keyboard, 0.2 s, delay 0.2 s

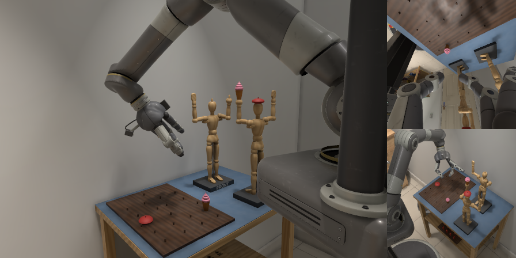R -58 219 838, 58 81 10, -9 -6 99, 33, tips 0 -29 176, 30 122 159, 0 27 178, -30 123 158. Camera 454, -1 19 98, 100 3 0

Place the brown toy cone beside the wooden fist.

> d21 f38 s1 e3 j1
